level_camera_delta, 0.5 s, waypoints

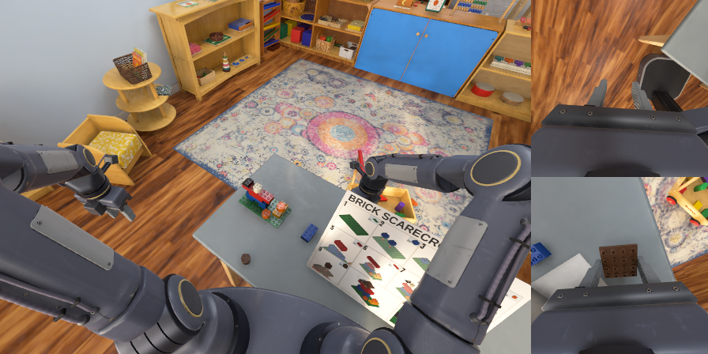R 332 711 424, 0 100 0, 88 0 47, 63. L -415 581 321, 0 100 0, 98 0 -19, 45. Base. Camera 768, 0 78 62, 100 0 0

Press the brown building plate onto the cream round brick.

R325448574500472500486 L500500500 B500500500
